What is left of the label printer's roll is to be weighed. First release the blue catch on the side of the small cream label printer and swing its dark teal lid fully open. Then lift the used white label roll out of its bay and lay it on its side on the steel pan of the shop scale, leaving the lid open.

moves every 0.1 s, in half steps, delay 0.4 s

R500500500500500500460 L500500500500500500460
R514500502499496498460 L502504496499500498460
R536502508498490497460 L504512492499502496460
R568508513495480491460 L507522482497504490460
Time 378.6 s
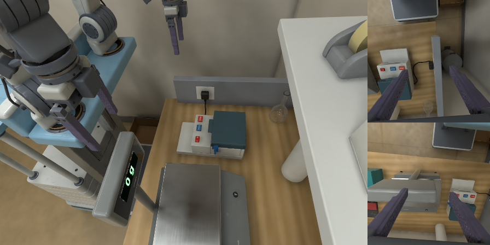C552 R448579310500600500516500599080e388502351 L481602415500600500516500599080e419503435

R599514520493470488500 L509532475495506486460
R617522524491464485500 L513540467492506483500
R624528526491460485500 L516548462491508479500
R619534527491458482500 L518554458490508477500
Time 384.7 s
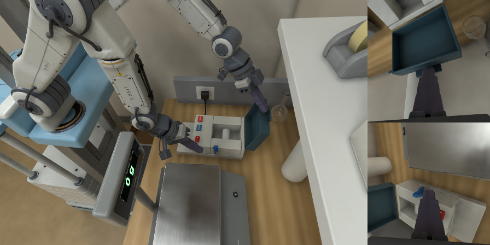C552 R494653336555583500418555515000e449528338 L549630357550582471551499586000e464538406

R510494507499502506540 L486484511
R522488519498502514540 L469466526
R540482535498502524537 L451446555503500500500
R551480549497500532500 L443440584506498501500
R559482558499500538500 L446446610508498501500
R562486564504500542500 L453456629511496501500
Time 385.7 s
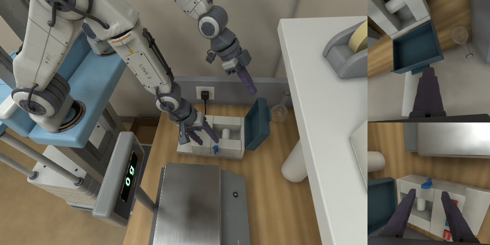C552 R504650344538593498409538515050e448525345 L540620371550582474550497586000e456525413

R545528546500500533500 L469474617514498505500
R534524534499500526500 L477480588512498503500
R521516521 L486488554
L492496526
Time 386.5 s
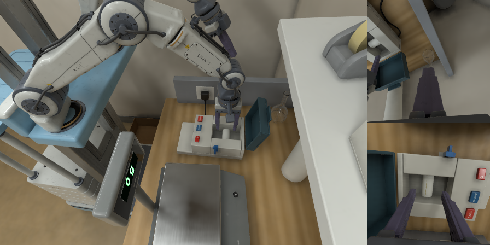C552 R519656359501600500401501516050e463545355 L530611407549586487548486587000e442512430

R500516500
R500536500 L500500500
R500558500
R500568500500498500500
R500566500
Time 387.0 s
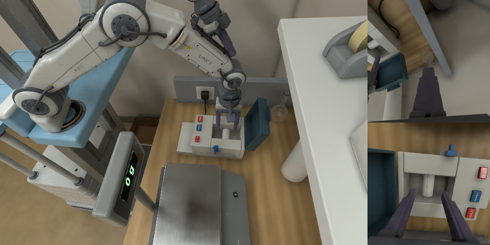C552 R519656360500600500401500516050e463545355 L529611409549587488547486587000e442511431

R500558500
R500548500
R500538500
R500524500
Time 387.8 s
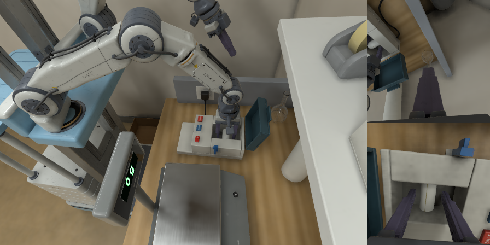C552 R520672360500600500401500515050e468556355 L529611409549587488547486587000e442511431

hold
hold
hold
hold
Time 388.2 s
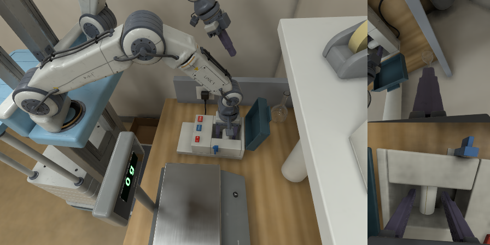C552 R520674360500600500401500515050e468558355 L529611409549587488547486587000e442511431

R500500500500500500495
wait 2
R500474500500500500504
R500448500
R500416500
R499398498
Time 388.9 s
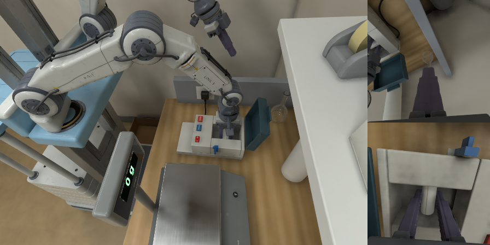C552 R520674360500600500401500515026e468558355 L529611409549587488547486587000e442511431

R493390488
R484390472
R465412438
R449438408
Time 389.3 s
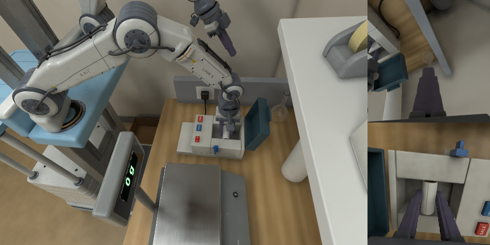C552 R520665360501600500401501515026e467553355 L529611409549587488547486587000e442511431

R438460386
R433470377
R432474376
R431476374
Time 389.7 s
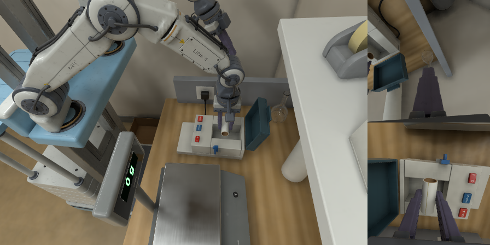C552 R516649354501600500401501515026e460540353 L529611409549587488547486587000e442511431

R431480374
R431486371
R433502373
R435520376
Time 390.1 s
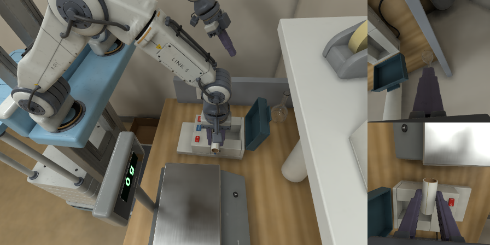C552 R506643334500600500401500515026e453531342 L529611409549587488547486587000e442511431

R439540391
R448552409
R465556441
R483552468
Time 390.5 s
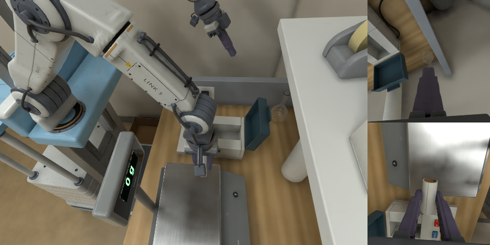C552 R495642313500600501401500515026e446526331 L529611409549587488547486587000e442511431

R494542489
R500530497
R502518499
hold
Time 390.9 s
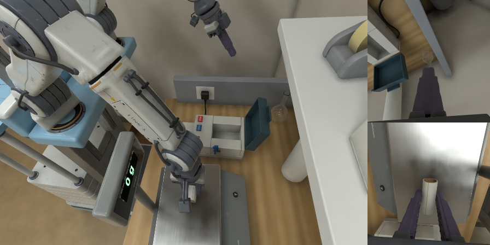C552 R487650299500600500401500515026e445529321 L529611409549587488547486587000e442511431

hold
hold
R500502500500500500524
hold
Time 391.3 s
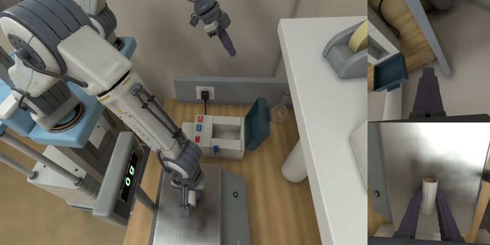C552 R486655298500600500401500515026e447532319 L529611409549587488547486587000e442511431

hold
hold
R500488500 L500498500
R500470500
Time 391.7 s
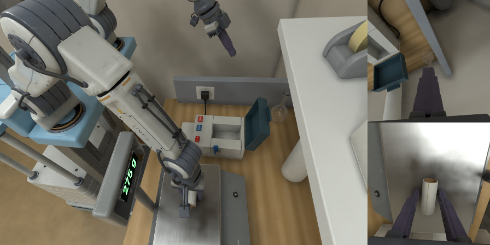C552 R486655298500600500401500515049e447533319 L529611409549587488547486587000e442511431

R498446501
R494428502
R484414502
R470404503
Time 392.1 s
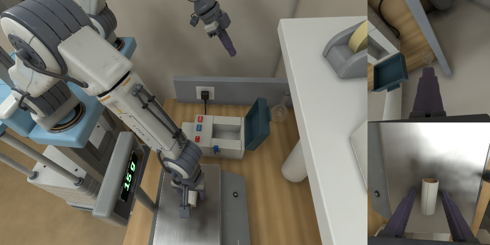C552 R487655298500600500401500515050e447533319 L529611409549587488547486587000e442511431

R461410505
R462426506
R470450508
hold
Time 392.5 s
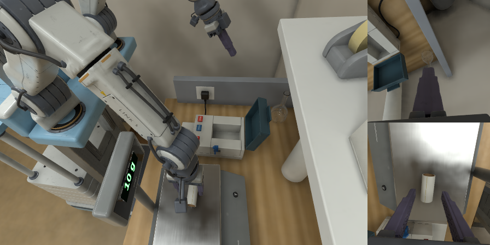C552 R485643298500600500401500515050e442526321 L529611409549587488547486587000e442511431

hold
hold
R499498498
hold
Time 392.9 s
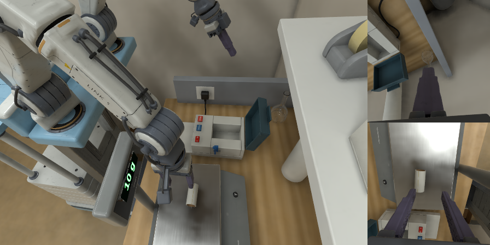C552 R480631299501600500401501515050e433518325 L529611409549587488547486587000e442511431

hold
hold
hold
hold
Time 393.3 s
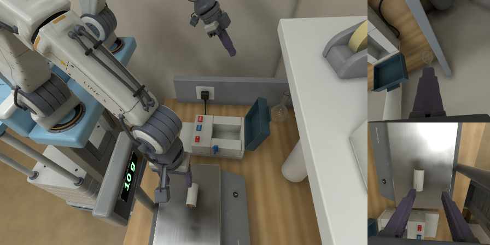C552 R479630299500600500401500515050e432517326 L529611409549587488547486587000e442511431

hold
hold
hold
hold
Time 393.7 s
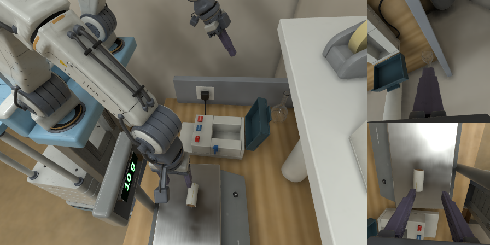C552 R479630299500600500401500515050e432517326 L529611409549587488547486587000e442511431

done
